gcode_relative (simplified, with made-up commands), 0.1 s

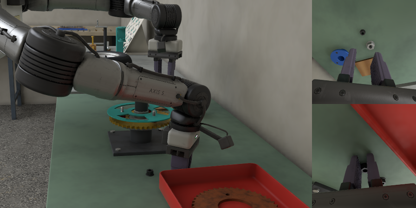R 544 -342 14, -6 3 -100, -39 -92 0, 14. L 534 45 162, 0 0 -100, -93 38 0, 30. Base. Camera 419 -1238 418, 7 96 -27, 100 -6 3

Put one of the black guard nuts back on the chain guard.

T1 G91 G1 X0.0 Y0.0 Z9.1 A0.0 B0.0 C0.0 S6.8
